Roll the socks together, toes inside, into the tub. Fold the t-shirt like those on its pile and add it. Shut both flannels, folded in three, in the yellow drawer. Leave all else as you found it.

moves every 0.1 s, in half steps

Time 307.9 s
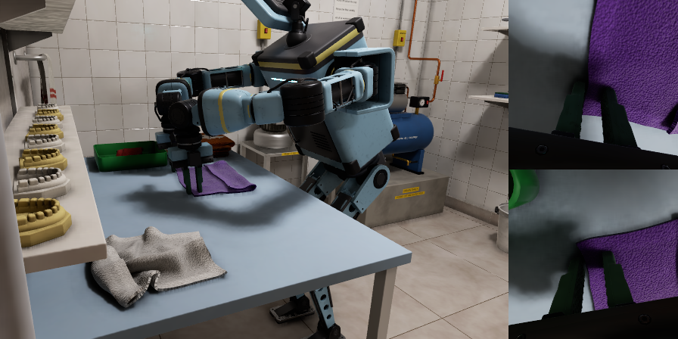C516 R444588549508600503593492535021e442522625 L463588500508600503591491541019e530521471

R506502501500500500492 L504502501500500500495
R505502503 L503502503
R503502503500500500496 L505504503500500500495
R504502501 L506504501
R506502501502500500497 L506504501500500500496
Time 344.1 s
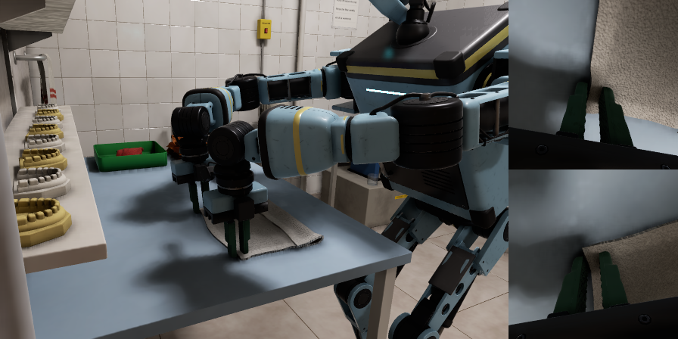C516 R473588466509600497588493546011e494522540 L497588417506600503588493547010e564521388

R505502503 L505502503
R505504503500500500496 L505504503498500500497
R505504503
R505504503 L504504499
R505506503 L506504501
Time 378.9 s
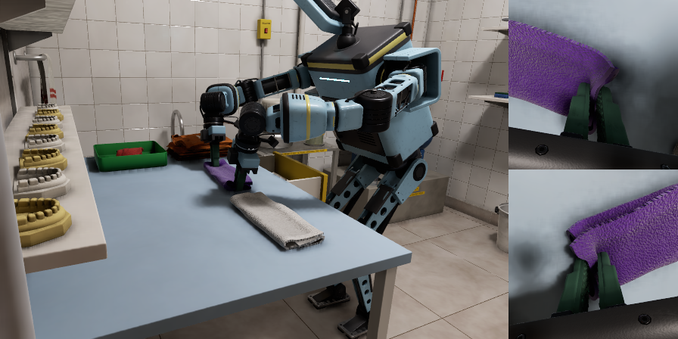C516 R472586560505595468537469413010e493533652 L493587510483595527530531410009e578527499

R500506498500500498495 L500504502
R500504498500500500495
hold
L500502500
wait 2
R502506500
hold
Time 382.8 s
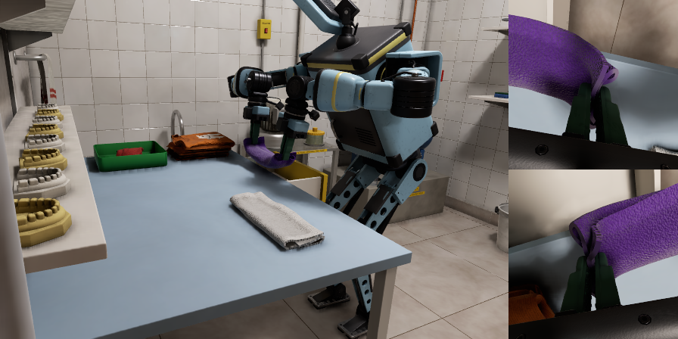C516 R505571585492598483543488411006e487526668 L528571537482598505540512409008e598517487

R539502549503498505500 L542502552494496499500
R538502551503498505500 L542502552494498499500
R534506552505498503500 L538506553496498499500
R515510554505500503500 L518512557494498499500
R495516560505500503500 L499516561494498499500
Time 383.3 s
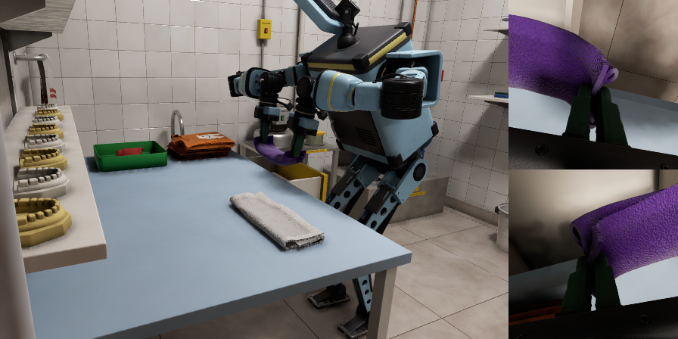C516 R513573600488598486544492411006e487526677 L536573552482598499542507409008e593518489

R486518565505498503500 L490518565494498499500
R486518565507498504500 L488518565494496499500
R489518563507500504500e504496556 L489518563494496499500
R487522561505500505500e508496559 L489520561495498497500e432508549
R482530555507500506500e510502551 L484530554492498498500
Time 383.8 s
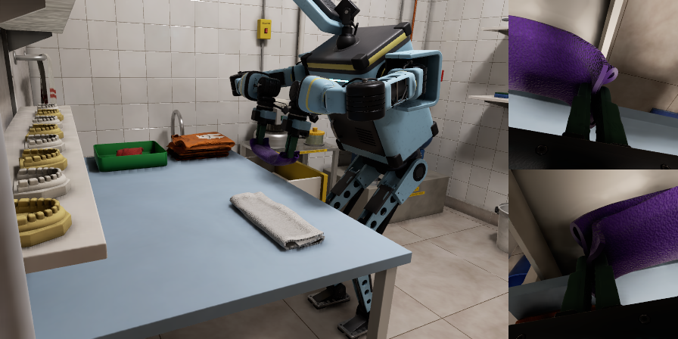C516 R509578617485598490545498411006e488527693 L533579569484598494544501410008e574521501

R479542549509502506500 L480540547490498498500
R478546544509502506500 L478546544490498498500
R481546539507500506500 L479548539492498498500
R485548523505502505500 L485548521494500499500
R491552506505502505500 L493552505494500499500
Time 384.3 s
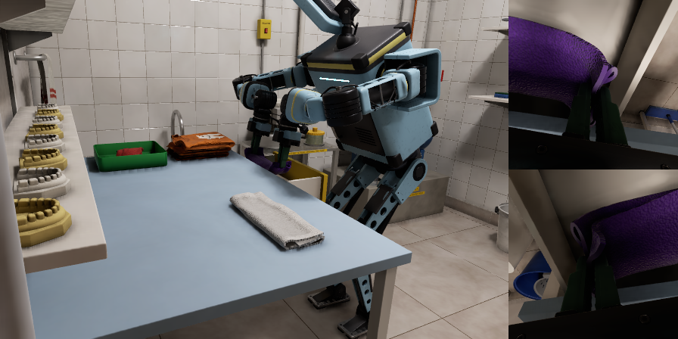C516 R504591626480598497544506410006e492531702 L528591578486598486546494411008e563527514

R495554497505500505500 L495554497
R495554497503500505500e501518488 L495554497496498501500
R494554499503502505500e503522488 L495552497494498501500
R494546499503502503500e504524489 L495546497
R496528499503500503490e502514492 L497528497498500500500
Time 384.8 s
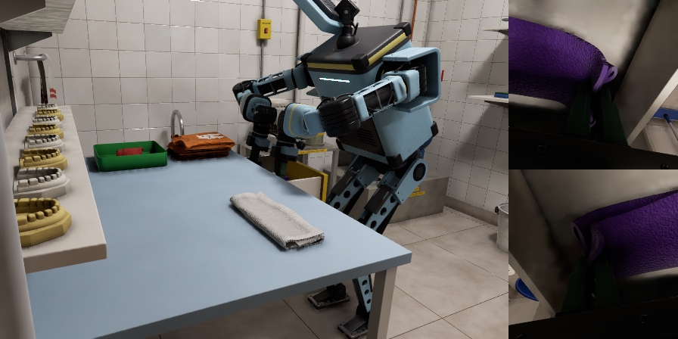C516 R503605625477597500543510410006e493537698 L527605577486597482546490412008e562534517

hold
R500500500500500500500
L500498500
hold
hold
R488522497 L488522497
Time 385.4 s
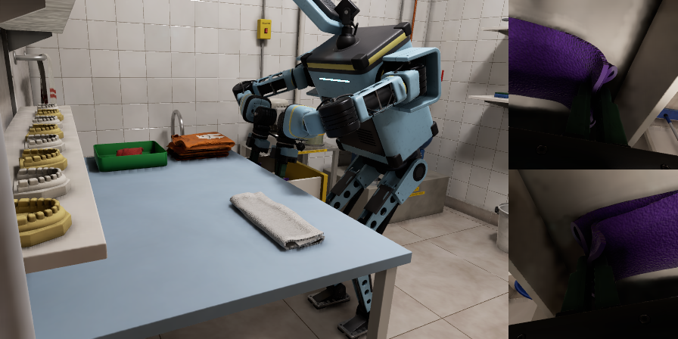C516 R503605625477597500543510410006e493538698 L527605577486597482546490412008e562535517

R478544495 L479544493
R480542496 L483542494
R488526497 L490528498
R496520499 L494520501
R498518500 L496518499
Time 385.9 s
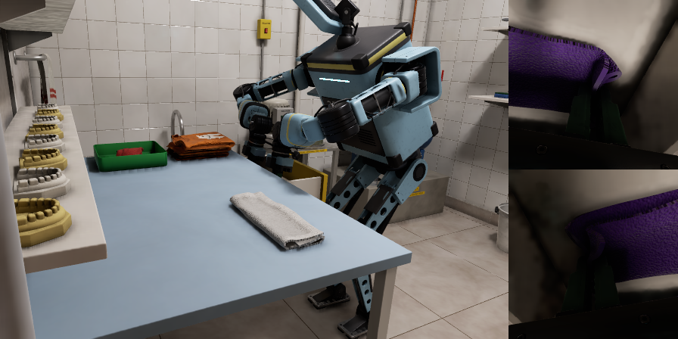C516 R499614624477597500543510410006e494541697 L523614577486597481547490412008e562539520

R496512499 L498510500
hold
hold
R496500507500500500515 L501500494500500500513
R496498511500500500521 L504498491500500500519
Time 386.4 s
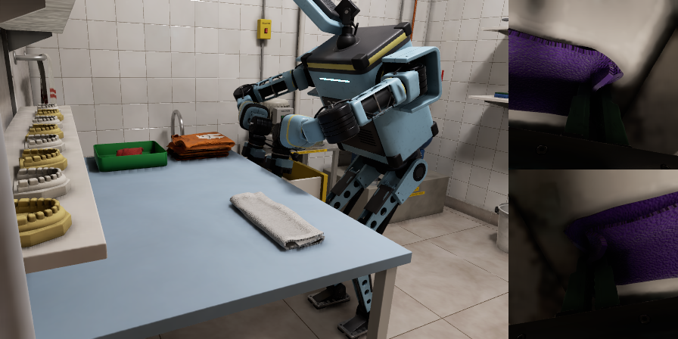C516 R499615624477597500543510410010e494541698 L523615576486597481546490412016e562539519

R494496511 L504496491
R496496507500500500510 L504496493500500500507
R496498507 L504496493
R497496505 L504496493
R501484504e497488505 L505484497
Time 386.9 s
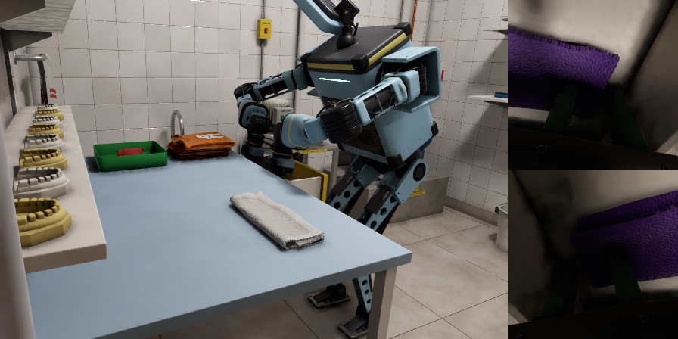C516 R498614626477597500543510410034e494540700 L524614574486597481546490412034e564538517

R503472505e495480505 L506472501502500498500
R505466503500500498500 L505466503
R505466503 L506466501
R505468503498500498500 L505468503502500498500
R506468501498500498500 L505470503
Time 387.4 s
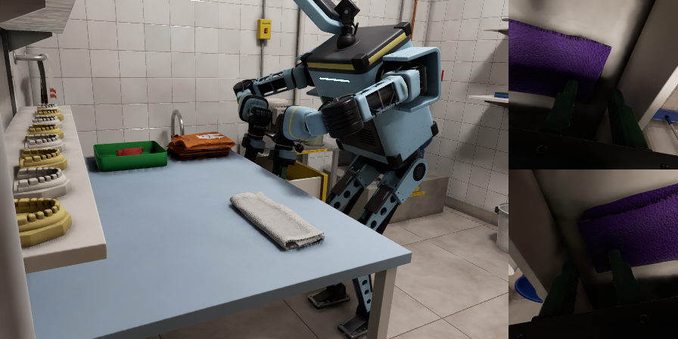C516 R499605627478598499543509410033e493536702 L525606574487598483546491412034e564534515

R504480501 L503480503
hold
L500500500
R500500500
R500494500 L502494500
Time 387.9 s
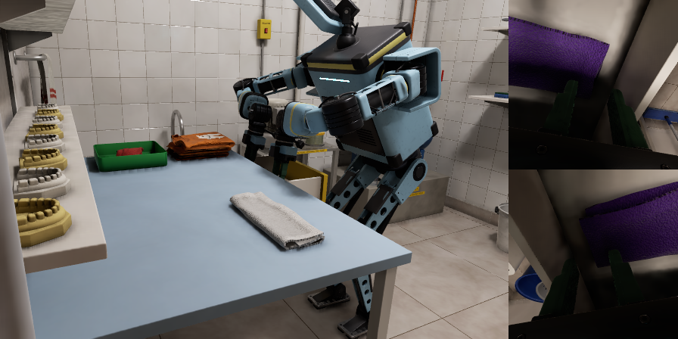C516 R499603628479598499543509410033e493535703 L526603575487598484546491412034e564533515

R507460497499500496500 L508462502504502499500
R513426495498500491503 L515428505509502498503
R515410495496498489500e491456506 L519410506509502498500
R515414495496498489500e491456504 L519414506509502498500
R509444498 L512446503505500497500
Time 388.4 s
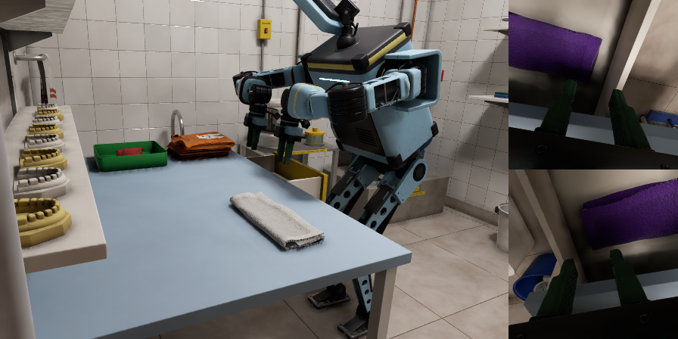C516 R502583626486599496545503411036e491527704 L530584576488599491545497411037e565525510

hold
hold
hold
hold
hold
R500478482498500498500 L505478477504500501500
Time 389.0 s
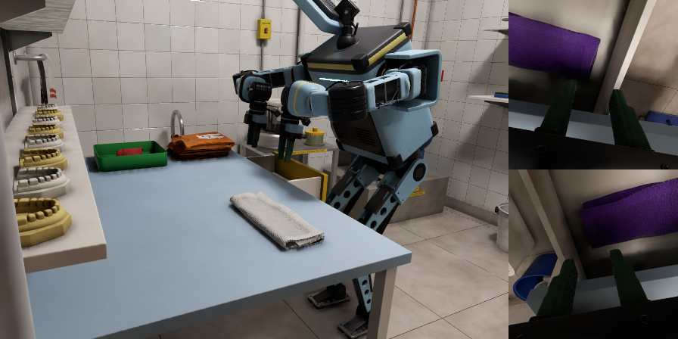C516 R502582626487599497544503410036e491526704 L530583576489599491545497411037e565524510

R499454465497500495504 L509454451506500499504
R499444457497500495500 L511446437508500500500
R499446457495500495503 L511446439508502500505
R499446459495500495500 L511446441506502499500
R498448461495498495500 L509450440506500499500
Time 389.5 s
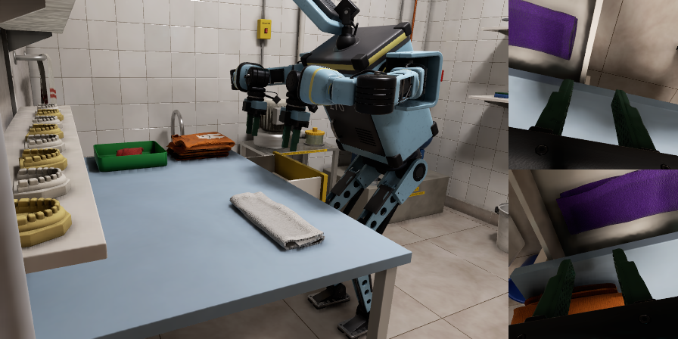C516 R502568615491599493545497411042e488521695 L533568559489599498544503410042e579516497

R490460459497498495500e491478465 L500460443506500499500
R480472459497500495500e494484472 L489470445506500499500
R476478460497500495500e495490474 L483476445504500499500
R477478464497500495500e496490472 L485480448504500501500
R486488479 L491490467
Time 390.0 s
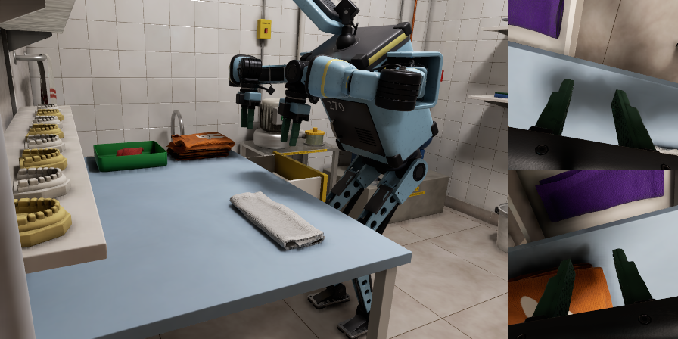C516 R497560605495599490545493411042e486517687 L530561545489599503544508411042e590513490

R495494493
L500498500
R500500500
L500500500
B500502500
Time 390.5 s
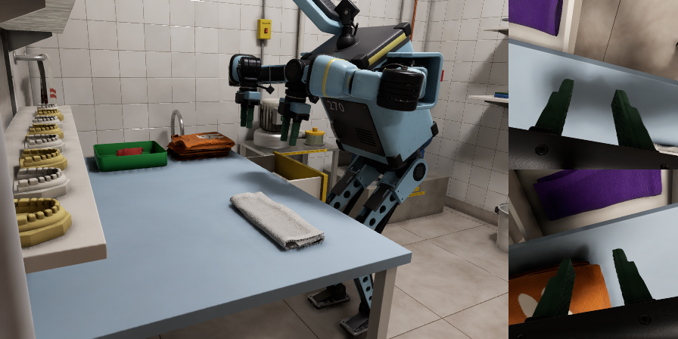C516 R497560605495599490545493411042e486517686 L530561544489599503544507411042e591513489

B500504500
B500508500
B501511500
B501514500
B502517500
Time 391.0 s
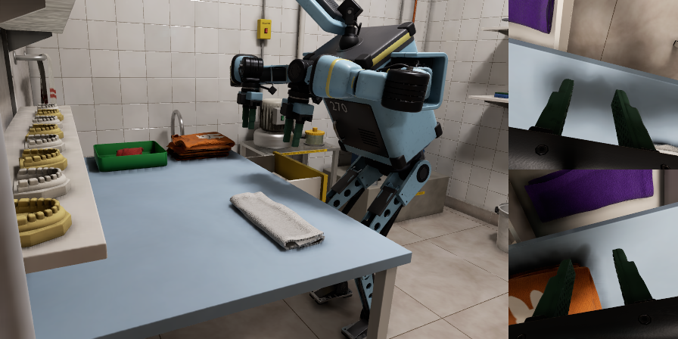C516 R499560600495599490545493411042e488517682 L532561539489599503544507411042e593513485

B502520500
B502523500
B502526500
R500500500 B502529500
B502530499
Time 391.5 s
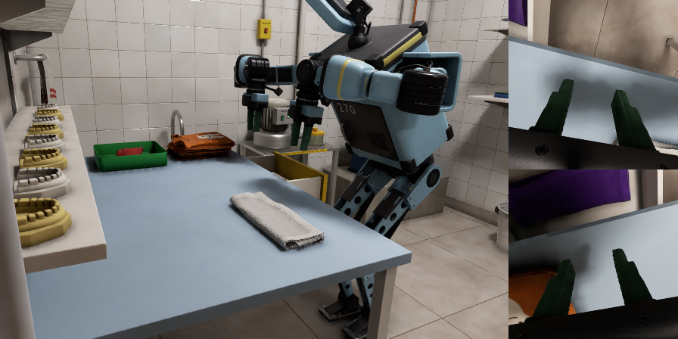C516 R504560587495599490545493411042e493517670 L537561527489599503544507411042e598513473

B503532499
B503534500
B503536500
B503537500
B503538500
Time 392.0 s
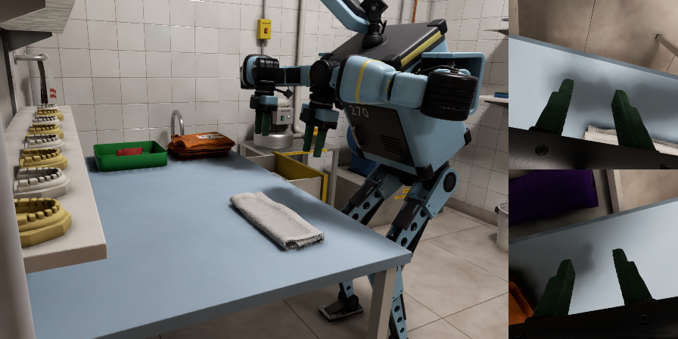C516 R511560569495599490545493411042e500517653 L544561509489599503544507411042e604513456

B503538500
B503539500
B503540500
B503540500
B504539499
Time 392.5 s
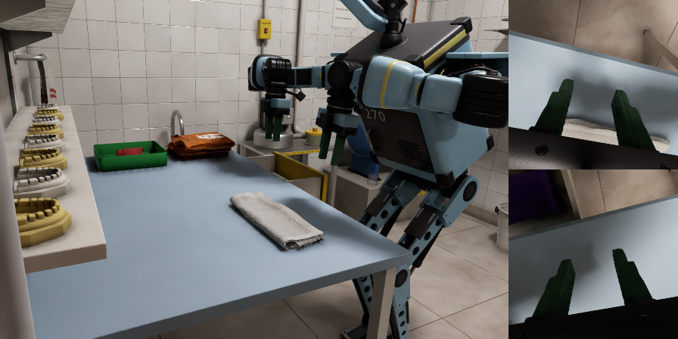C516 R519560550495599490545493411042e508517633 L552561489489599503544507411042e613513436

B504539499
B503538500
B503537500
B503535500
B503534500
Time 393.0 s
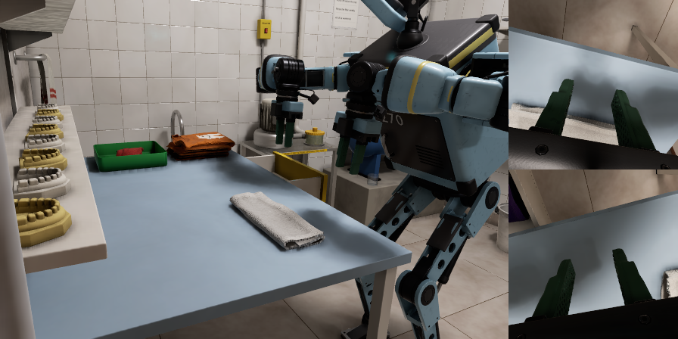C516 R527560531495599490545493411042e516517614 L560561471489599503544507410042e620513417

B502532500
B502530500
B502528500
B502526500
B502523499
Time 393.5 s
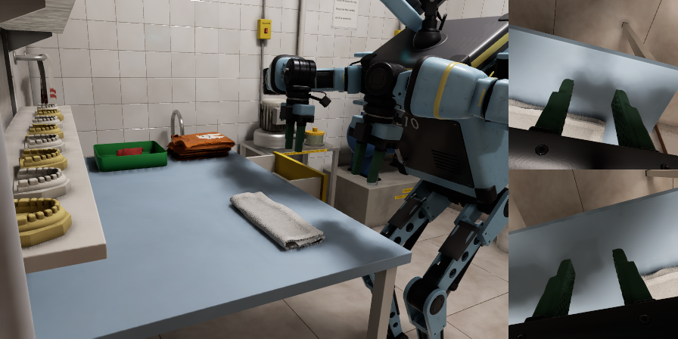C516 R533560517495599490544493411042e522517599 L565561456489599503544507410042e626513402

B502520499
B502517500
B501514500
B501511500
B501508500
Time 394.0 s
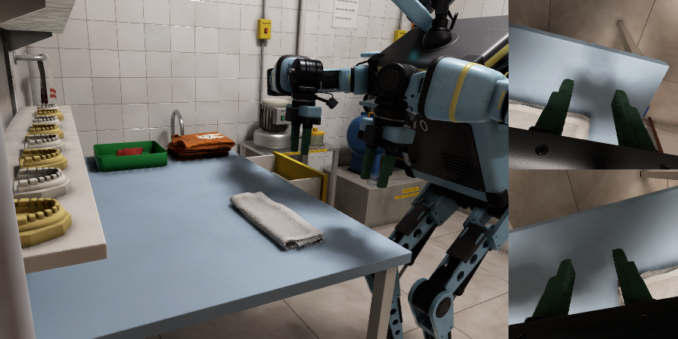C516 R536560509495599490544493411042e525517591 L568561449489599503544507410042e629513394

B500505500
hold
hold
hold
hold
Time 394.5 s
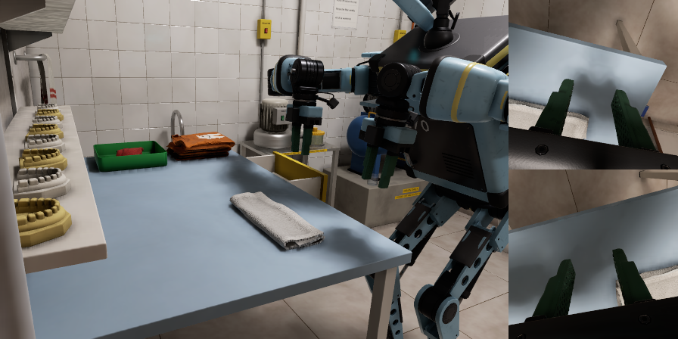C516 R536560509495599490544493411042e526517590 L569561449489599503544507410042e630513393

hold
hold
hold
R475510482498500500500 L473510484502500500500
R451520463496500499500 L444520466503500503500
R438526454494500499500 L433526459503500503500
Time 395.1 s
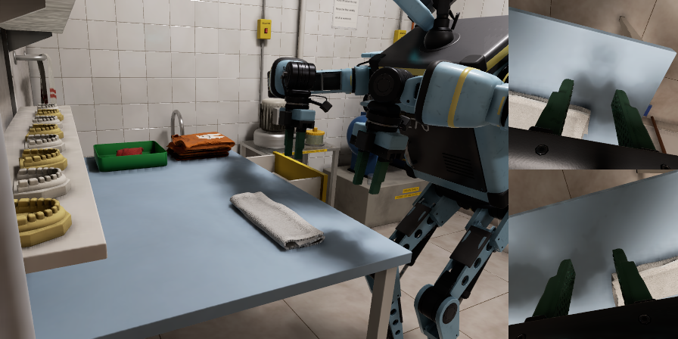C516 R529563504496599489544492411042e526518588 L561564444488599504544509411042e629514394

R440526454494502499500 L433524459503500503500
R440524454494502499500 L435522460503500503500
R440524454494500499500 L435522460503498505500
R440524454494500501500e501504459 L433524459503500505500
R445522460496502501500 L439522462503500505500
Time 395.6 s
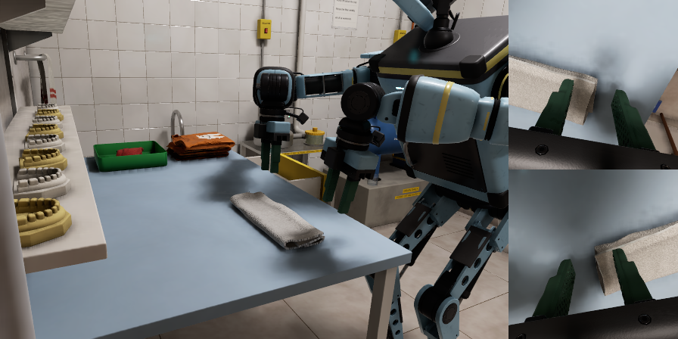C516 R513570492497599484543487411042e526521579 L543570433485599508543513411042e623518397

R465512474 L462514478
hold
R500498500498500502500
hold
hold
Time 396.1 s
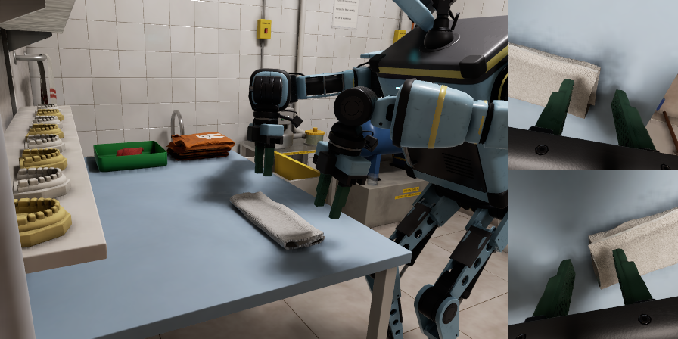C516 R510571490496598483543486411042e526522576 L540571431484598508544514411042e620519399

R488514489498500498500 L485512495502500498500
R478526481497500495500 L473526492504500499500
R474532478497500495500 L467534493506500499500
R474532478497500495500 L469532493506500501500
R476530478497500495500 L469528491506500501500
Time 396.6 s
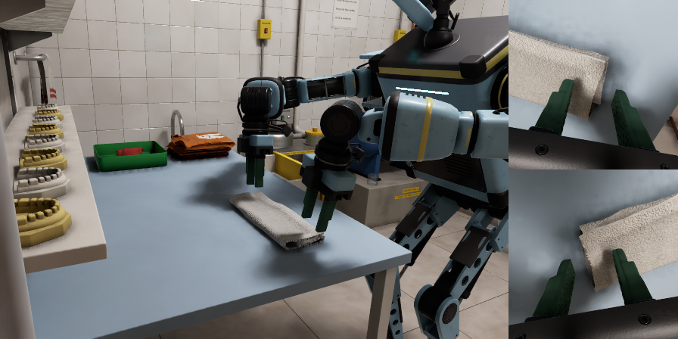C516 R504578485500598481542482411042e527525570 L533578430485598512544518412042e616523402

R478530481497500495500 L471528492506500499500
R486528489 L482528496
R493526494 L494526499
R498522498 L500522500
R502522500 L500522500
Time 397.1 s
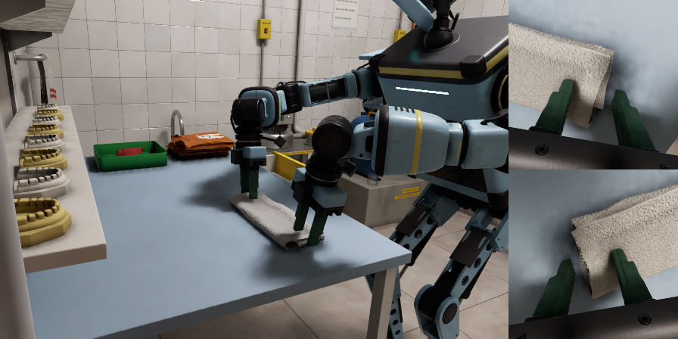C516 R502585482502598480542481411042e528529566 L530585429485598515544520412042e613526405

R500516502 L500518500
R500510502 L500510500
R500508500 L500506500
R500508500 L500508500
hold
hold
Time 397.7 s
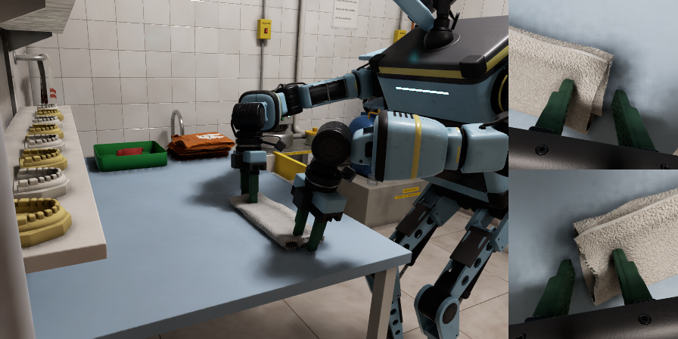C516 R502587483502598480542481411042e529530566 L530587429485598514544520412042e613528405

R500504498500500500496 L498506502502500500496
R501504496498498500492 L497506503503500503492
R501504496497498497500 L497506505503500503500
R500504498497500497495 L499504504505500503494
R501504496495500497500 L497506505507502504500
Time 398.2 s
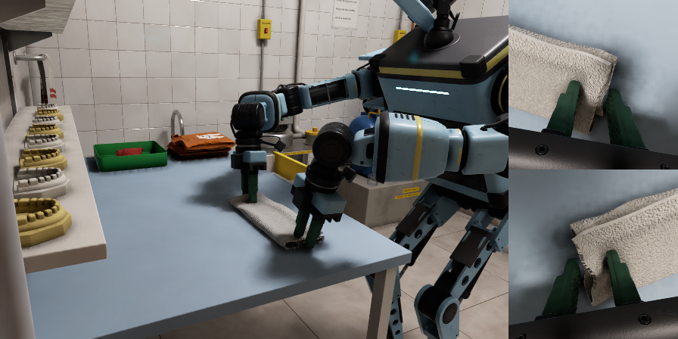C516 R502587482503597477543478412029e529531566 L529588430483597517543523413029e614528405

R501504496495500497496 L497504503507502504496
R501504494493500496500 L497506505507500504500
R501504496493500496495e498500508 L497504503507500504495
R503504495493500496500 L497506505
R503504497493500496496 L497504505504500501496
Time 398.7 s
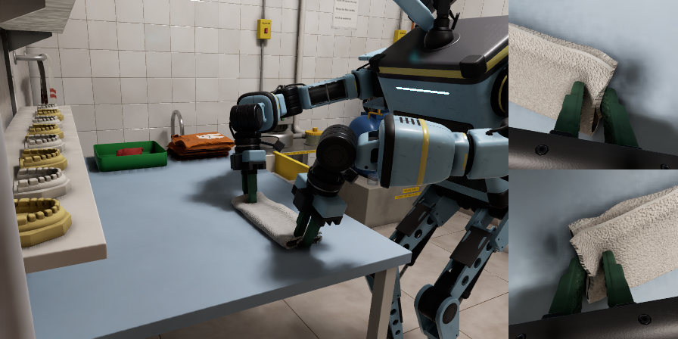C516 R502587481506596471542471414021e529531568 L529587430480595523542529414021e615530404

R503504495
R501502496500498500496 L499504504500500500496
R501502494 L499502504
R501502496500500500493 L497502503500502500493
R503502497500500500493 L497502503500502500493
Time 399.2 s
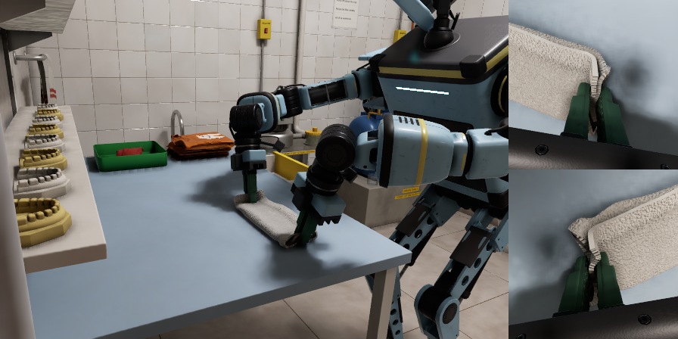C516 R503587480507595469542469415008e529532568 L528587432480595524541531414009e615530405

R503502497 L500504502
hold
L500506502
hold
hold
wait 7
